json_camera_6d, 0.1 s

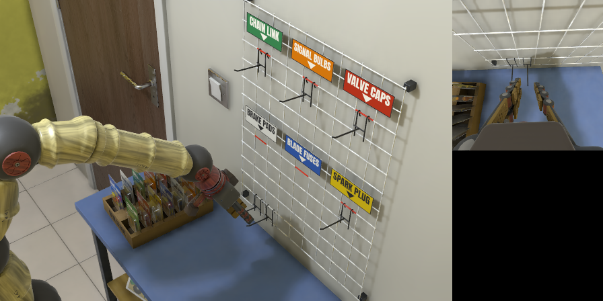R 41 160 1502, 40 48 78, 61 50 -62, 31. Base. Camera 1249, -1 -77 -64
{"arm": {"position": [0.041, 0.160, 1.502], "rotation": [0.683, -0.725, 0.091, 0.610, 0.498, -0.616], "gripper": 0.031}, "base": [0.000, 0.000, 0.000]}

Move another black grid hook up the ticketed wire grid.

{"arm": {"position": [0.064, 0.177, 1.536], "rotation": [0.681, -0.727, 0.089, 0.611, 0.497, -0.616], "gripper": 0.031}, "base": [0.000, 0.000, 0.000]}
